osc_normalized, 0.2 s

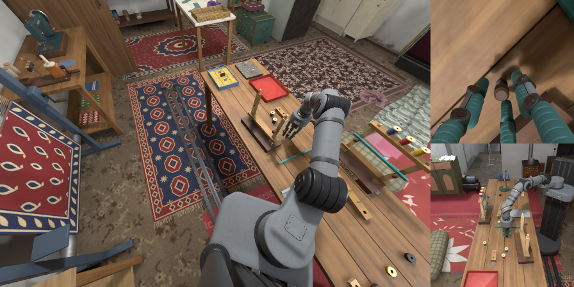R 688 -86 45, 0 0 -100, -77 -64 0, 38. Base. Camera 4 190 856, 49 17 -86, 32 -95 0

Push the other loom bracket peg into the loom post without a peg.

[0.001, 0.001, -0.003, 0.000, 0.000, 0.000, 0.84, 0.000, 0.000, 0.000]
